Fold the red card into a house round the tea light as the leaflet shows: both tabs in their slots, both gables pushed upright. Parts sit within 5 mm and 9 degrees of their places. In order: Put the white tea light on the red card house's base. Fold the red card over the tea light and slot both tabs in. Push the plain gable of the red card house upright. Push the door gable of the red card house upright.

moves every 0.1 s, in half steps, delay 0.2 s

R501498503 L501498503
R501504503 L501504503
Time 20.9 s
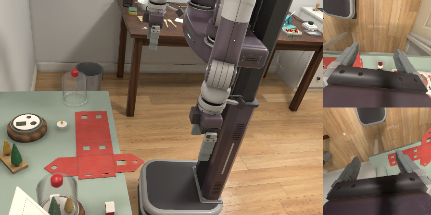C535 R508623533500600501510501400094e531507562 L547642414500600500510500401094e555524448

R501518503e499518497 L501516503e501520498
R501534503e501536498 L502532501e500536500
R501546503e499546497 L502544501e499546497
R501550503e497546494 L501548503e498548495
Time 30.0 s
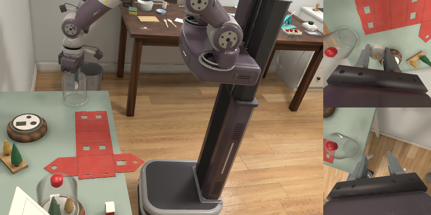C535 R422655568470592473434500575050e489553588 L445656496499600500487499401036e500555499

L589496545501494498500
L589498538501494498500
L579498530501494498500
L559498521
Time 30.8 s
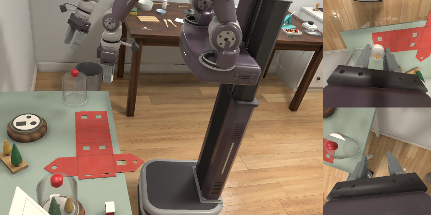C535 R422654568470591473434500575050e489553588 L472655509500600500494500400036e513541506

hold
hold
B499504498
B497511494
R504498497 B495519489
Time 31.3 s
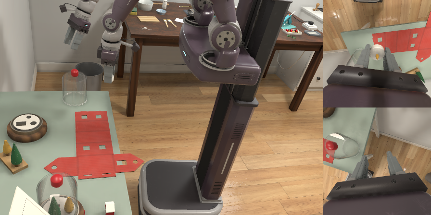C535 R422655568470591473434500575050e489553588 L472655509500600500494500400036e513541505

B494527485
B493534482
B491541478
B489547474
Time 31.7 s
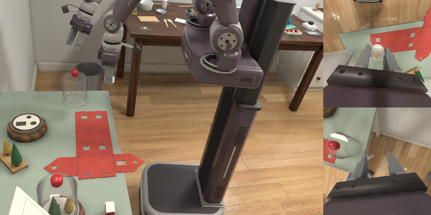C535 R426655564469591474436500577050e495553580 L474655504500600500490500401036e515541497

B488553471
B488557469
B487561467
B486565465
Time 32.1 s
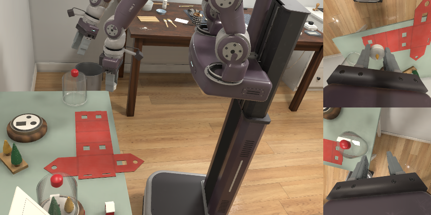C535 R434655556467591477443500582050e504553565 L477655491500600500482500402036e517541480

B486568464
B486569463
B485569463
B485568463
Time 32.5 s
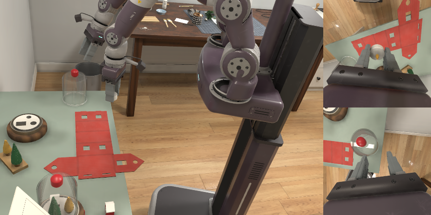C535 R444655543465591480452500588050e515553544 L479655474500600500471500404036e518541459

B486567464
B487564465
B487560467
B488556469
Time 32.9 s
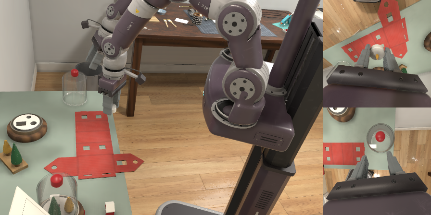C535 R452654528463591485462500593050e523553523 L480655456500600500461500408036e517541437

B489551473
B490545476
B491539479
B493532482
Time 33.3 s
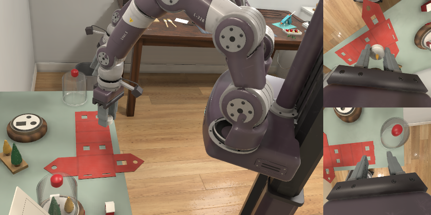C535 R458655516461591488471500596050e528553505 L479655441500600500453500412036e514541420

B494525486
B496517491
B498509495
hold
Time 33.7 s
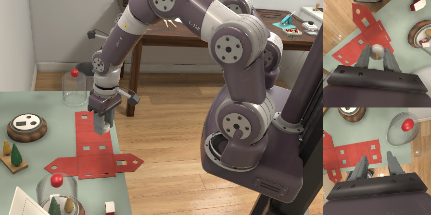C535 R460655509461592490476500597050e529553496 L477655434500600500448500414036e512541412

hold
hold
hold
hold
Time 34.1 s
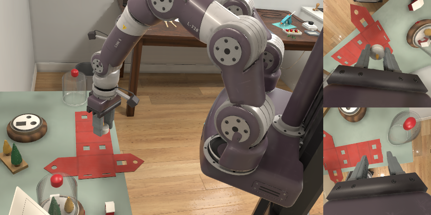C535 R461655509461591490476500597050e530553495 L477655434500600500448500415036e512541411

R502510498 L502510498
R502524500 L502524500
R500546502 L500546500
R498564502 L500564500
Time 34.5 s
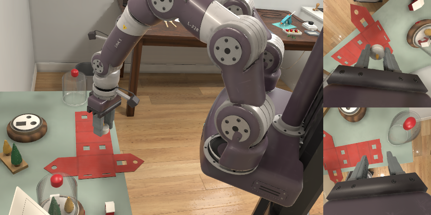C535 R461656509461592490476500597050e529555496 L478656433500600500448500415036e511543412

R498574502 L500570500
R500570502 L500566500
R502552500 L502552498502498502500
R502530500 L502532500
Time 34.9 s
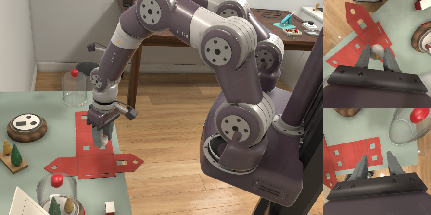C535 R460671509461592490476501597050e525567498 L477670434500600499448500415036e505553416

R502512498 L502512500
hold
L502498498
R502500500
